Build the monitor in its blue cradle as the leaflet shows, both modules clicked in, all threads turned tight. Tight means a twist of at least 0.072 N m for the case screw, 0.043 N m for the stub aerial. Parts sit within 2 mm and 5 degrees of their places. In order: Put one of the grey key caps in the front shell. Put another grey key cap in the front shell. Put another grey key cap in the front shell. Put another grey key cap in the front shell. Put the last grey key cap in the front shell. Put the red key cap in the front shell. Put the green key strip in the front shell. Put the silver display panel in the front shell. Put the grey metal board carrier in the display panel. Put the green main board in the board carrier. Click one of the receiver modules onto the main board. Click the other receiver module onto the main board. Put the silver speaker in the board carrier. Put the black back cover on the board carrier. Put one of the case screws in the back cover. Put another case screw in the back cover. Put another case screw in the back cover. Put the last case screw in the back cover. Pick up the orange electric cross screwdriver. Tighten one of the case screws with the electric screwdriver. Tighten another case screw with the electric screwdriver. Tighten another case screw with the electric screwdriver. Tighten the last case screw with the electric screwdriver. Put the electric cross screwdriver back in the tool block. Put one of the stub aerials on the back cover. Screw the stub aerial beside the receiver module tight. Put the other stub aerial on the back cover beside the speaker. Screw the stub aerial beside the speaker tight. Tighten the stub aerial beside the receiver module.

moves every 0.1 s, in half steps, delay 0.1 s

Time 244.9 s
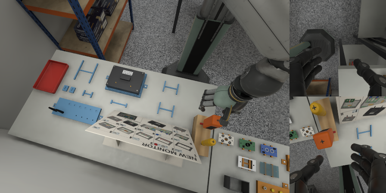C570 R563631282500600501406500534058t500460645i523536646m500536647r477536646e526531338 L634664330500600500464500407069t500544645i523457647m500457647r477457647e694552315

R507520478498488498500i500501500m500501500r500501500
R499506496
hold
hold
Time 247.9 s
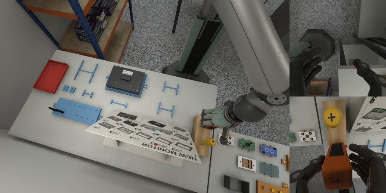C570 R566651276500600500404500527047t500466645i523531647m500531647r477531647e536545336 L634664330500600500464500407069t500544645i523457647m500457647r477457647e694552315

Rt500505500i500495500m500495500r500495500
Rt500505500i500495500m500495500r500495500
Rt500501500i500495500m500499500r500495500
Ri500495500r500499500
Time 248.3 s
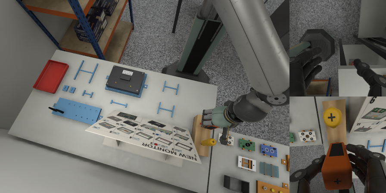C570 R566651276500600500404500527039t500470645i523525647m500527647r477526647e536545336 L634664330500600500464500407069t500544645i523457647m500457647r477457647e694552315

Ri500495500
Rt500508498i500498499m500496499r500496499
Rt500520494i500492497m500490497r500490497
Rt500525491i500490496m500488496r500487496
Rt500523492i500489497m500488497
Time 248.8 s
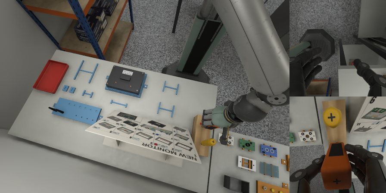C570 R566652276500600500404500527036t500472645i523522646m500526646r477524646e536545336 L634664330500600500464500407069t500544645i523457647m500457647r477457647e694552315

Rt500523492i500489497m500487497
Rr500487497
Rt500524491i500488496m500486496r500487496
Rr500486496
R499492504t500525491i500487496m500485496
R499484504t500526490
R497470505t500527490i500486496m500484496r500485496
R497454505t500529488i500485495m500483495r500484495
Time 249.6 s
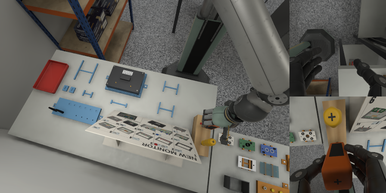C570 R566649276500600500404500527036t500472645i523522646m500526646r477524646e535543336 L634664330500600500464500407069t500544645i523457647m500457647r477457647e694552315

R498442502t500530488r500483495
R498438502
R499440504
R497442505
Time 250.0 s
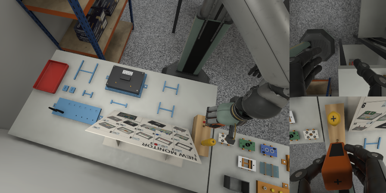C570 R566638276500600500404500527036t500472645i523522646m500526646r477524646e533535337 L634664330500600500464500407069t500544645i523457647m500457647r477457647e694552315

R482452510500502500500
R458470524
R431486538500504500500
R414494544500506500500
